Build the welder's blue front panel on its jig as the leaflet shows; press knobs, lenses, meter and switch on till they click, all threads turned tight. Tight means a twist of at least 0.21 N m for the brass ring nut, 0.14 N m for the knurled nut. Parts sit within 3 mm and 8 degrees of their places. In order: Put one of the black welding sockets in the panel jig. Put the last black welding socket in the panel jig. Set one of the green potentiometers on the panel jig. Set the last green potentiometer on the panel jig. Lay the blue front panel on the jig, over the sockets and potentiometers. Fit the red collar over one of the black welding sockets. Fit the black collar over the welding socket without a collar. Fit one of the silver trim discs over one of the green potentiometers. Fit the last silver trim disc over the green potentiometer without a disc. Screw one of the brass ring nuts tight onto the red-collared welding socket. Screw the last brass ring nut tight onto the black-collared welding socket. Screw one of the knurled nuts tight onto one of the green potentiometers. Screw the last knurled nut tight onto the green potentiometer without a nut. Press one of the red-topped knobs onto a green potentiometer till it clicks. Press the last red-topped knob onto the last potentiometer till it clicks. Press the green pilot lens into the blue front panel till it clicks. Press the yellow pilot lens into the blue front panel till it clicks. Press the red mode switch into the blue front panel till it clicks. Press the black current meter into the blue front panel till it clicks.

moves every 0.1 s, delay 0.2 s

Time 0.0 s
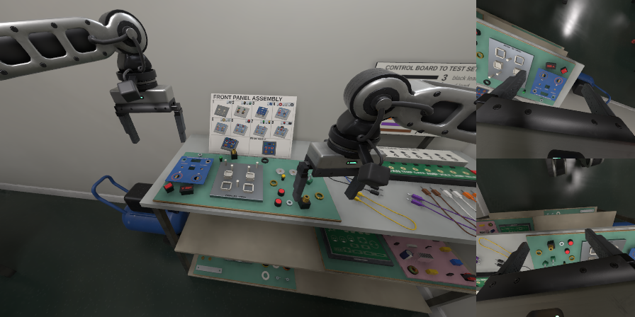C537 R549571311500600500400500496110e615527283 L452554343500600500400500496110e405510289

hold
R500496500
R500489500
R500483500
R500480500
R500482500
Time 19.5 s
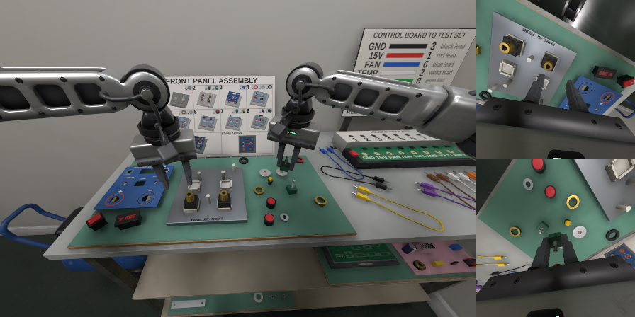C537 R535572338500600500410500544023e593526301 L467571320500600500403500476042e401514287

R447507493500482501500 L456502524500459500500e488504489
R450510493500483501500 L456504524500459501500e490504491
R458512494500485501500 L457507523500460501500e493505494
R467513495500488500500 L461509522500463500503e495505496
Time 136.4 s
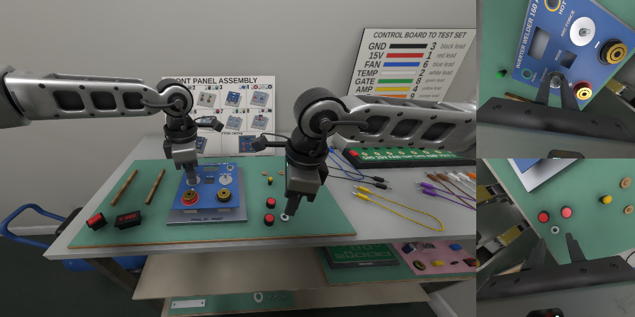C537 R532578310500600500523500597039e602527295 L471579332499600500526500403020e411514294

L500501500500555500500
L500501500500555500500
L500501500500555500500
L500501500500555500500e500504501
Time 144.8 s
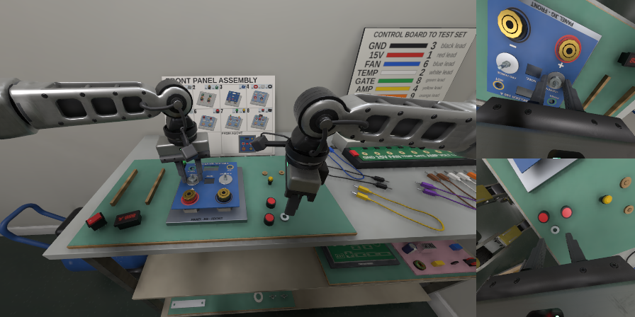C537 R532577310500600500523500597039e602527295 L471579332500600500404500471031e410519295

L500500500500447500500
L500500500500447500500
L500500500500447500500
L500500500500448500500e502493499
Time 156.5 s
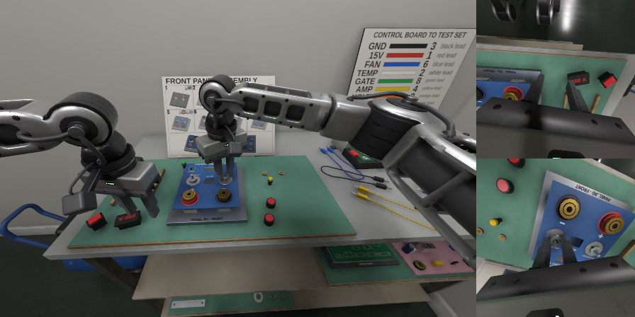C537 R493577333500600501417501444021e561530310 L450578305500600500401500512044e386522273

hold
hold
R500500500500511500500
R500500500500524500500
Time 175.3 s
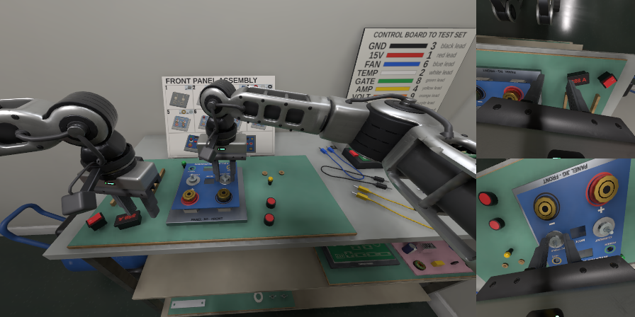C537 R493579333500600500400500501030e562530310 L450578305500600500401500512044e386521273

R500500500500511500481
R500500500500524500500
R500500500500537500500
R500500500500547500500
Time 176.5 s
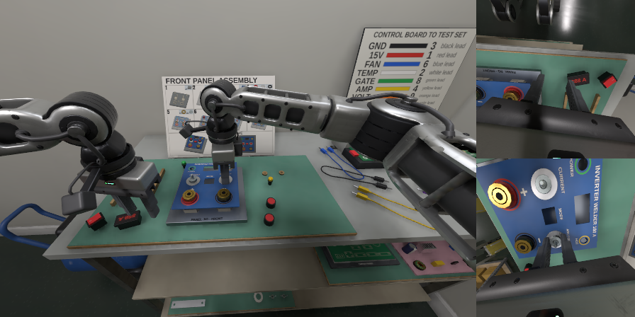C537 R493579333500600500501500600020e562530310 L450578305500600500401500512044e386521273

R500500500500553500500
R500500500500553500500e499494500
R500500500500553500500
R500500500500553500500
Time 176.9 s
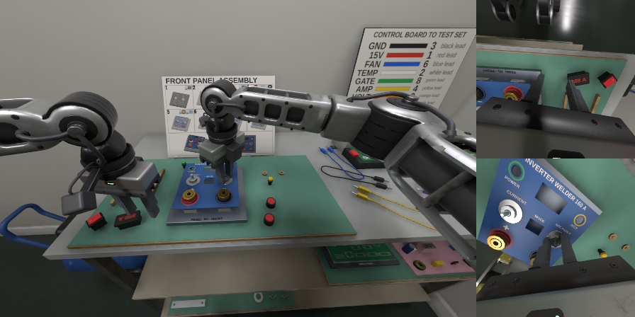C537 R493579333500600500571500571020e562530310 L450578305500600500401500512044e386521273

R500500500500553500500
R499500500500553500500
R499500500500554500500
R499500500500553500500
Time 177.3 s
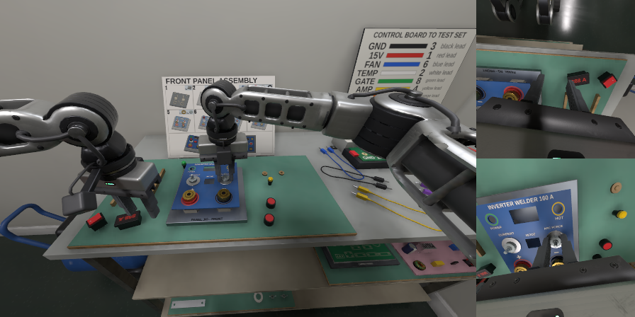C537 R493579333500600500600500502021e562528310 L450578305500600500401500512044e386521273

R499500500500553500500
R500500500500552500500
R500500500500543500500
R500500500500531500500
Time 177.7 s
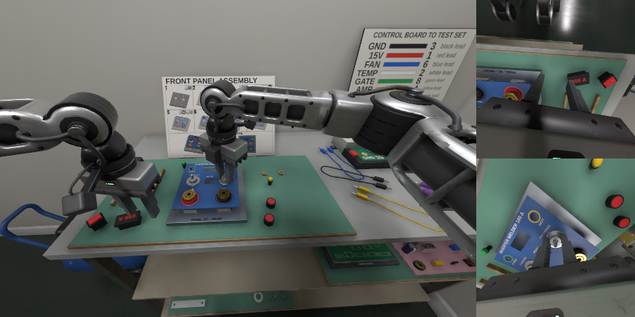C537 R493579333500600500579500439021e562527310 L450578305500600500401500512044e386521273

R500500501500518500500
hold
hold
R500500500500500500510
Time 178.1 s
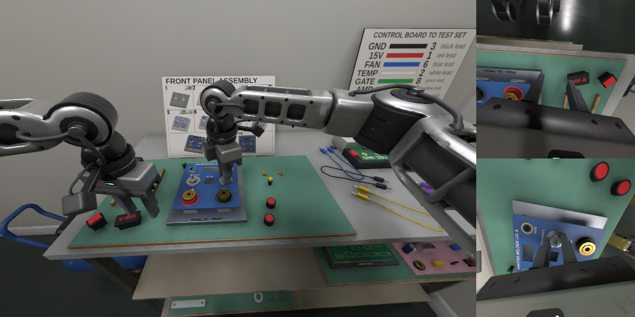C537 R493579333500600500542500409021e562527310 L450578305500600500401500512044e386521273

R500500500500500500509
hold
R500500500
R500498500
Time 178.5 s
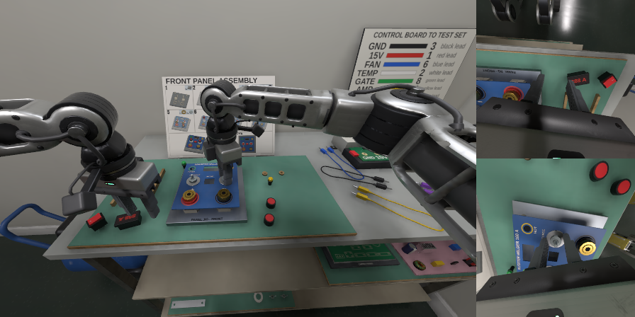C537 R493579333500600500542500409030e562527310 L450578305500600500401500512044e386521273

R500490500
R500482500 L501500500
R500479500500496500500 L510499500
R504481499500491500503 L522498501
R525486496500479500500 L536496502
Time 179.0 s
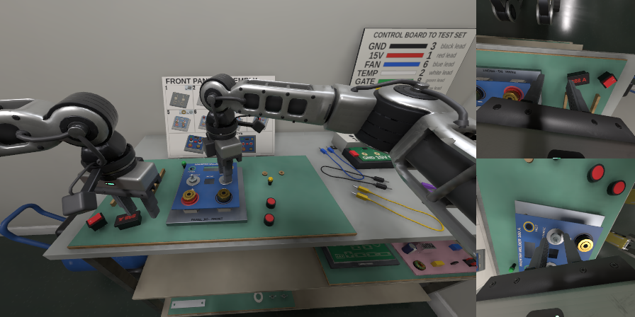C537 R493576333500600500542500409030e562525310 L450578305500600500401500512044e386521273

R547491493500467500500 L547495502
R558495492500460500500 L553495503
R558499491500457500504 L554495503e546488533
R556502491499456500500 L554496502e549488529
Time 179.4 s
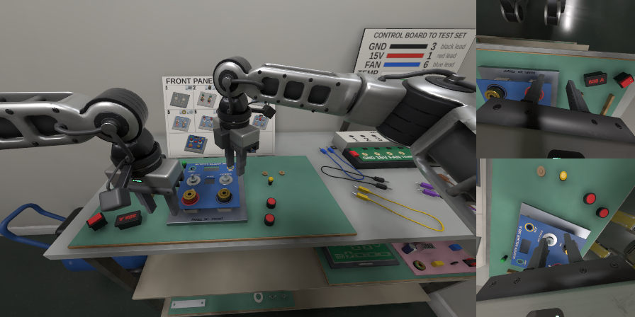C537 R504569332500600500567500425033e572522308 L465577306500600500401500512044e396518284

R557503491499456500500 L555497502
R556505492500456499500 L555497503
R555506492500455499505 L554498503
R554508491500456499500 L553500502
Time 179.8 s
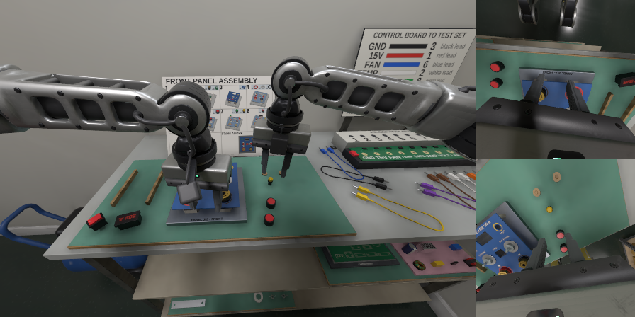C537 R525569328499600500596501472037e594526300 L485575307500600500401500512044e417514297

R553510491499458500500 L551502502
R545512493499464500500 L544504502e543499504
R535512495500472500500 L534506502e534501502
R522511497500482499500 L521507502
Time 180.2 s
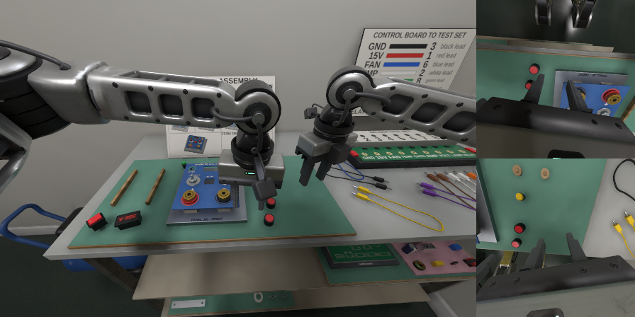C537 R548572324500600500593500536042e612530287 L508575308500600500401500512044e439514303

R511510498500490499500 L511507501
R504506499 L504505501
R501502500500499500500
hold
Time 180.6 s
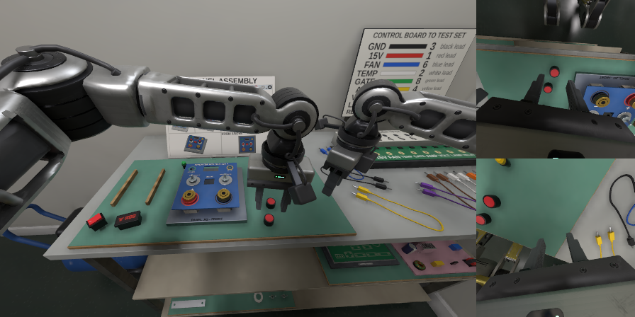C537 R561577322500600500575500566042e618533279 L521577308500600500401500512044e449515304

hold
L500510500
L500520500
L500525500
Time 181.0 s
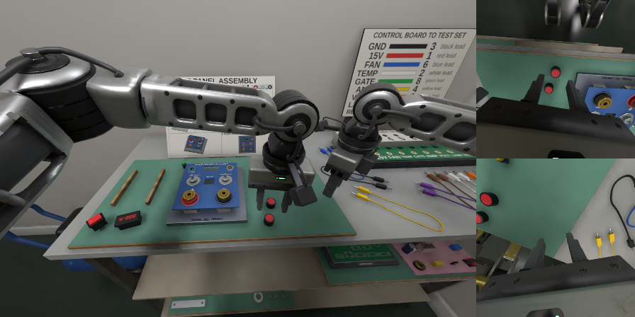C537 R562578322500600500573500568042e619533278 L521578308500600500401500512044e450515304

L500524500
L500520499
L500514499
hold
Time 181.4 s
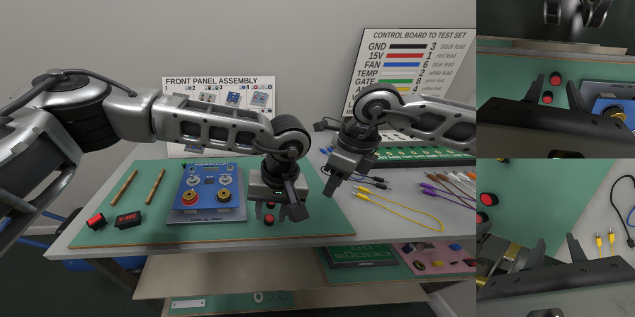C537 R562578322500600500573500568042e619533279 L521589308500600500401500512044e450520305

L500502500
hold
L500500500500500500472
hold
hold
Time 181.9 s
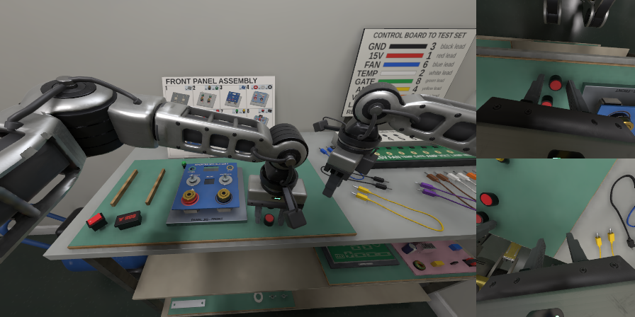C537 R562578322500600500573500568042e619533279 L521591308500600500401500512044e451522305

hold
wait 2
L500491500
L498480501
L488471506
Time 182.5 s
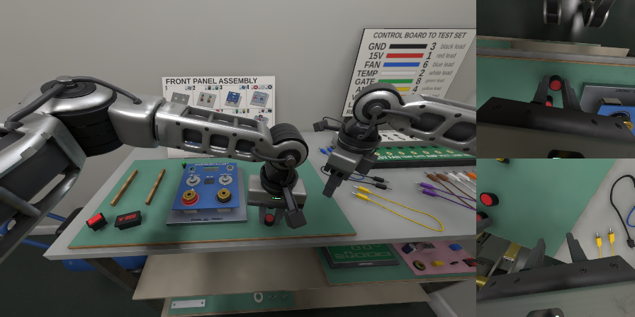C537 R562578322500600500573500568042e619533279 L521591308500600500401500512025e451522305

L476467511
L466469516
L461475518
L458481520
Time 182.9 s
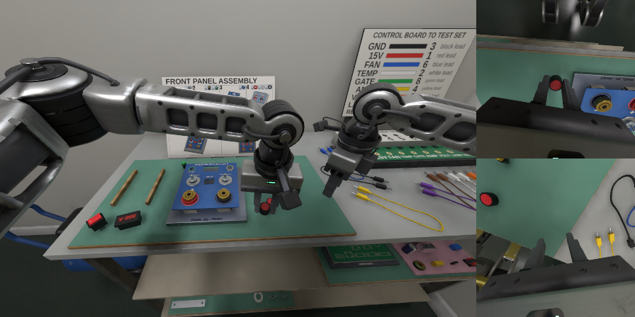C537 R562578322500600500573500568042e619533279 L516580311500600500401500512025e445517304

L455485521e463493490
L454488521
L454491521
L456495521
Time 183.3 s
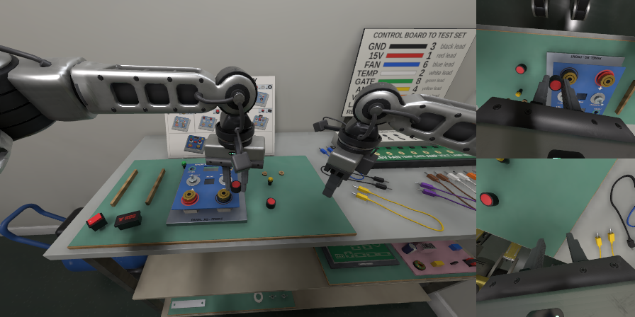C537 R562578322500600500573500568042e619533279 L501572318501600500401501512025e429513301

L458498521
L464502517
L472506513
L482508508
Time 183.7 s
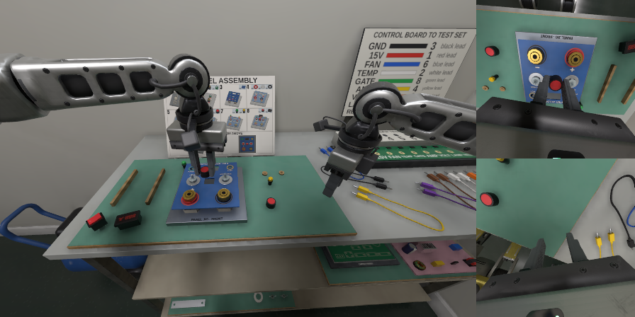C537 R562578322500600500573500568042e619533279 L480568328501600500401500512025e415514296

L491508505
L497505502
hold
hold
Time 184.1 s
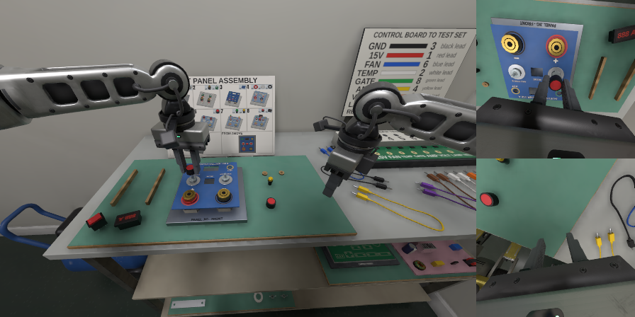C537 R562578322500600500574500568042e619533279 L471571332500600500401500512025e410517294

hold
L500501500
L500502500
L500504500
L500504500
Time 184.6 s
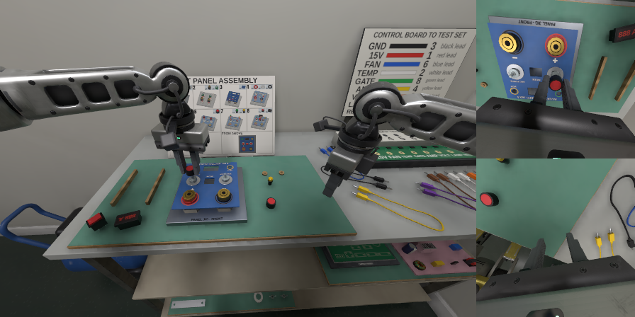C537 R562578322500600500573500568042e619533279 L471572332500600500401500512025e409517294

L500505500
L500505500
L500506500
L500506500
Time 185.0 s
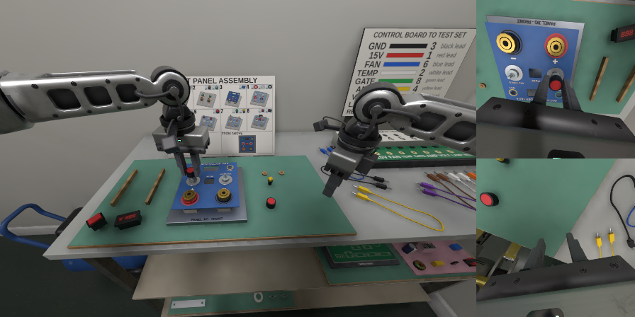C537 R562578322500600500573500568042e619533279 L471573332500600500401500512025e409518294

L500505500
L500505500
L500506500
L500508500
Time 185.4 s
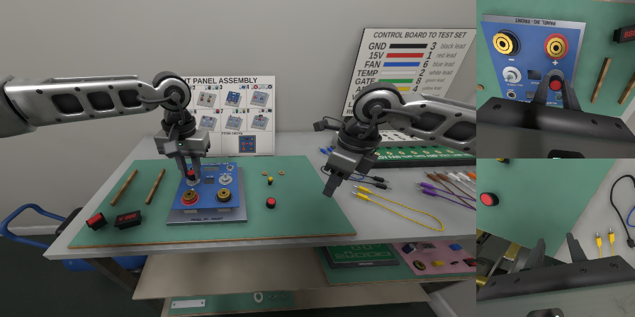C537 R562578322500600500573500568042e619533279 L471575332500600500401500512025e409519295

L500510500
L500500500
hold
hold
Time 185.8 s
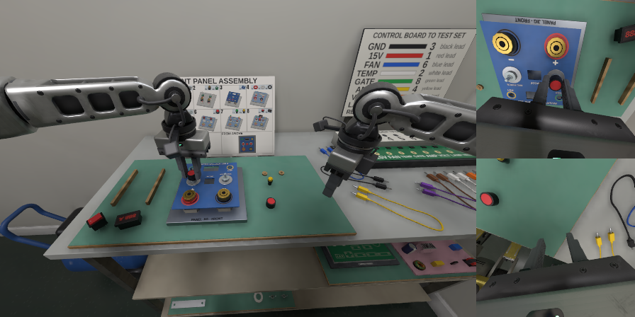C537 R562578322500600500573500568042e619533279 L471576332500600501401500512025e409519295

hold
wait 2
L500500500500500500510
hold
hold
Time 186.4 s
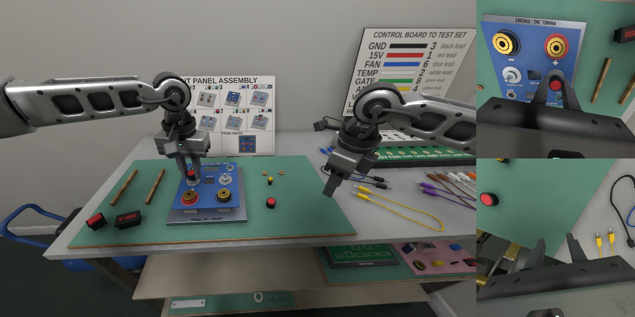C537 R562578322500600500573500568042e619533279 L471576332500600500401500512025e409519295

hold
R498500500500496500500 L500496500
R492499500500489500500 L500488500
R485498499500479500500 L498483503500499500500
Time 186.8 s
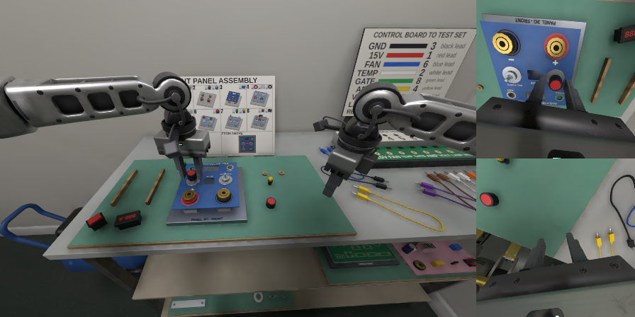C537 R562578322500600500573500568042e619533279 L471576332500600500401500512035e409519295

R479497499500469500500 L494485508500497500500
R475496499500462500500 L487491517500495500497
R472496499500459500500 L478498529500492500500
R471497499500458500500 L472505537500490500500
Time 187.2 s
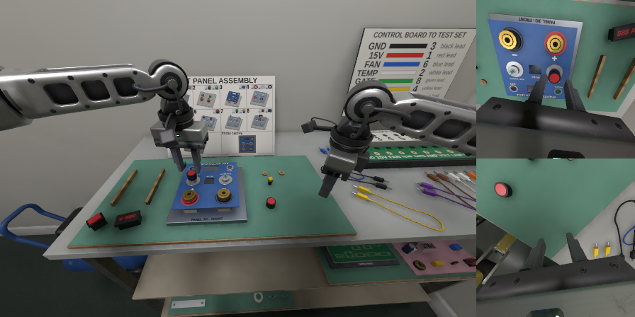C537 R556577322500600500551500586042e616533283 L470570334500600500401500510035e409517294

R471497499500458500500e482497518 L470510539500490500500
R472498499500458500500e481496517 L473513536500491500500
R472498499500458500500 L478514530500492501500
R472499498499458500500 L484515521500494501500
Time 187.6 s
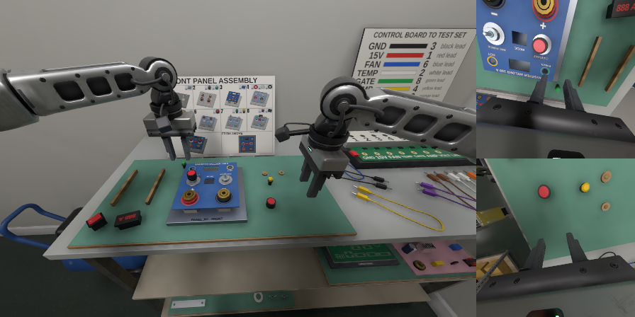C537 R544576322500600500491500600042e608533290 L459572348500600500400500497032e410519295

R472500498500459500500 L491511513501497500500
R474502498500463500500 L496509506501498500500
R479503499500469501500
R485505500500477501500
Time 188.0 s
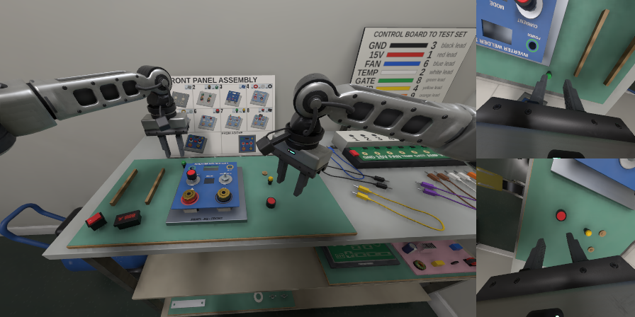C537 R532575321501600500435500576042e599532298 L452576357500600499401500488032e413523297

R490506500500485500500
R495506500500492500500
R498503500500497500500 L499500500
hold
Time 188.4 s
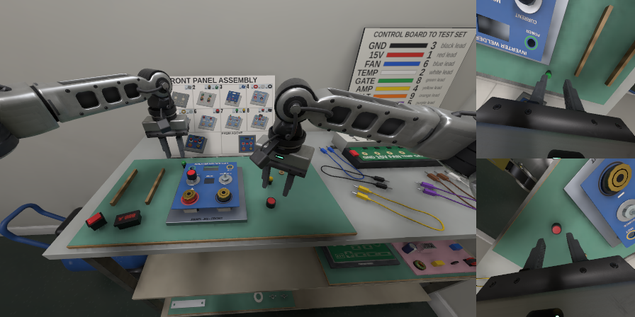C537 R525576321500600500413500550042e594533301 L452577358500600500401500487032e413523297

hold
hold
R500510500
R500520500
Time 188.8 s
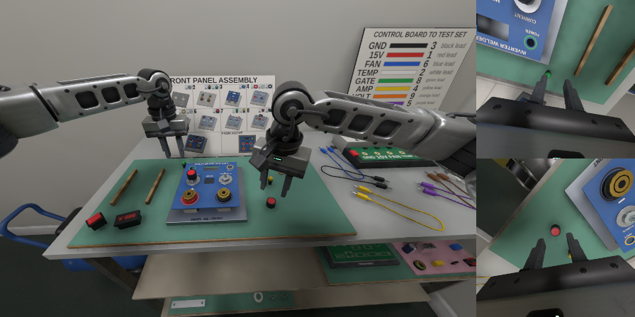C537 R525578321500600500411500546042e593533301 L452577358500600500401500487032e413523297

R500525499
R500524499
R500520500
R500514500
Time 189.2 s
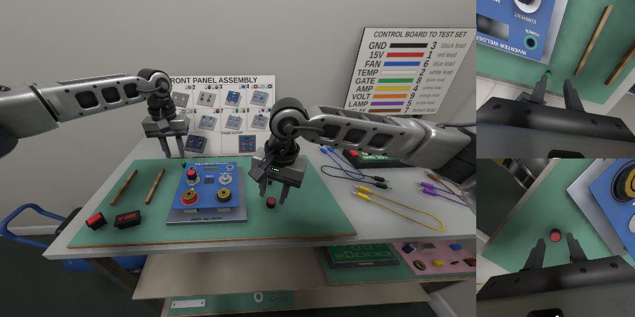C537 R524586321500600500411500546042e594537301 L452577358500600500401500487032e413523297

R500506500
R500502500
hold
R500500500500500500474
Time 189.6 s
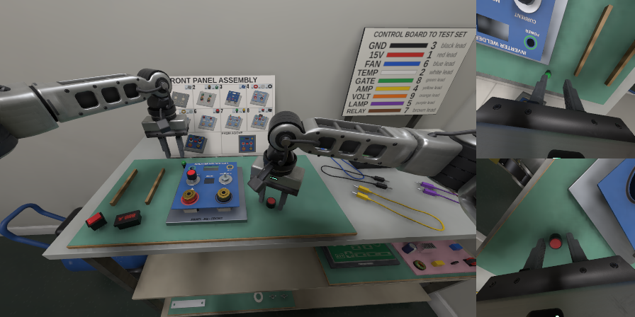C537 R524591321500600500411500546042e594540301 L452577358500600500401500487032e413523297

hold
hold
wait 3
R500491500
R498482501500499500500
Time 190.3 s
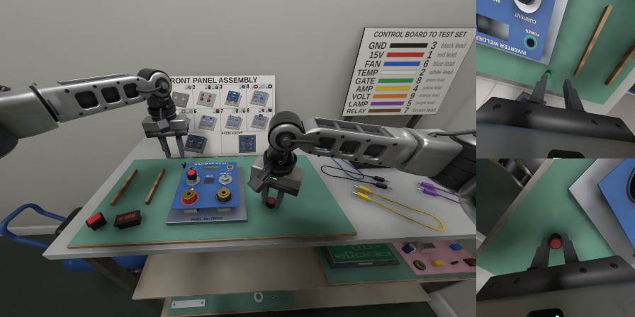C537 R524591321500600500411500546025e594540301 L452577358500600500401500487032e413523297

R487474505500495500500
R474471510500492500500
R464470514500489500500
R461472516500487500500
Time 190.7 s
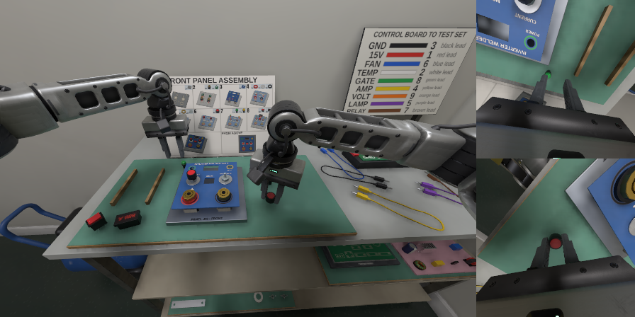C537 R522584322500600500410500543025e591537302 L452577358500600500401500487032e413523297

R460477516500486500500
R460482516500487500500
R464489514501488500500
R471496511501490501500
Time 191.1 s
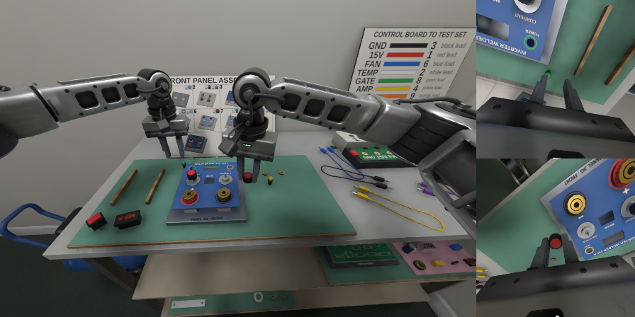C537 R506572328500600500404500526025e575530308 L452577358500600500401500487032e413523297

R482503507501494501500
R492506504
R498505502500499500500
hold
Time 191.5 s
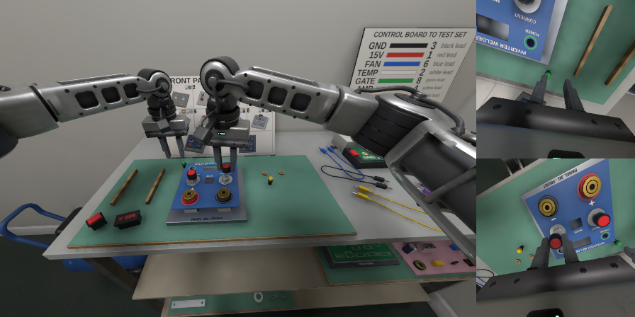C537 R494570333500600500401500512025e562528310 L452577358500600500401500487032e413523297

hold
hold
R500501500
R500502500
R499503500
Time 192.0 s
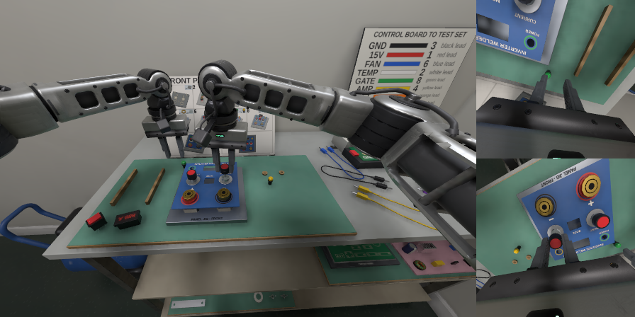C537 R494571333500600500401500511025e561529310 L452577358500600500401500487032e413523297

R500504500
R500505500
R500505500
R500505500
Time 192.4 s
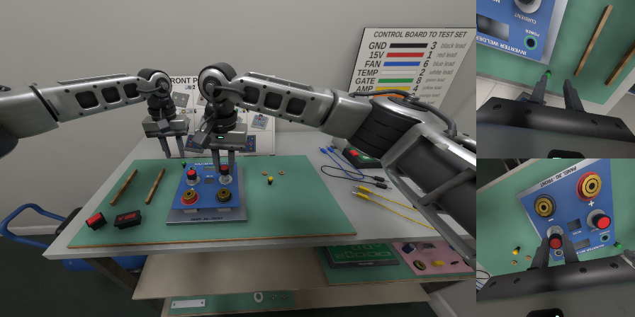C537 R493572333500600500401500511025e561529310 L452577358500600500401500487032e413523297

R500505500
R500505500
R500505500
R500505500
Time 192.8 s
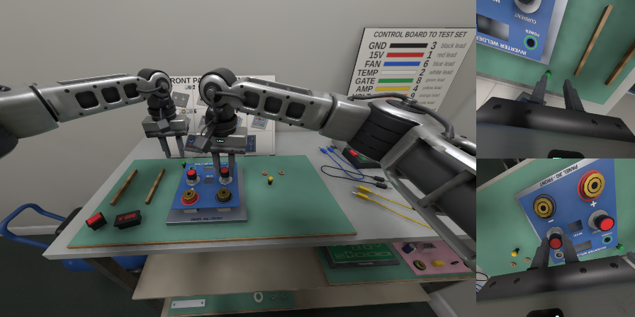C537 R493574333500600500401500511025e561531310 L452577358500600500401500487032e413523297

R500507500
R500509500
R500500500
hold
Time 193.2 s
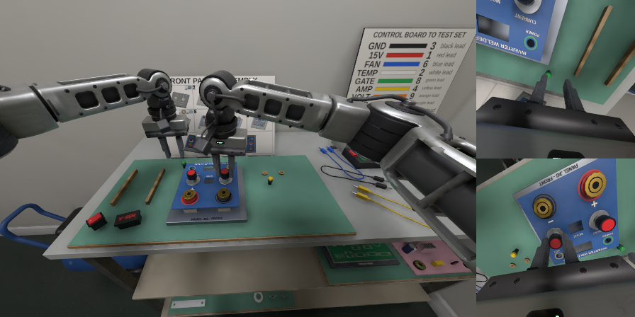C537 R493575333500600501401500511025e561531311 L452577358500600500401500487032e413523298

hold
hold
hold
hold
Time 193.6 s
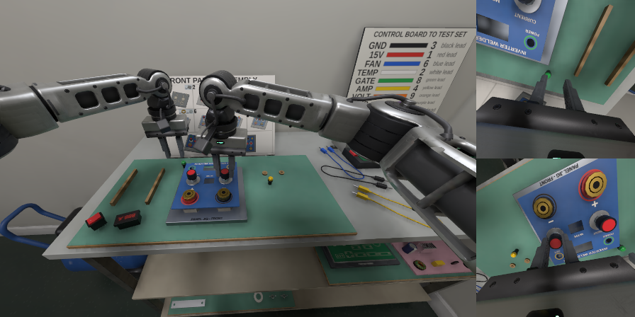C537 R493575333500600500401500511025e561531310 L452577358500600500401500487032e413523297

R499500500500500500510
hold
R500500500
hold
R501498500
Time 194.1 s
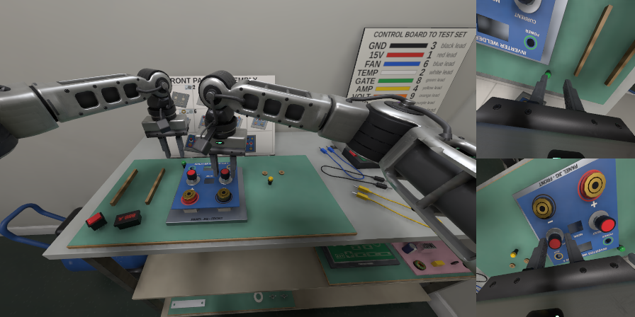C537 R493575333500600500401500511035e561531310 L452577358500600500401500487032e413523297

R500491500
R501484500 L501500500
R508483501 L505499503
R518488504500500500497 L509499505
R533495507 L510500505
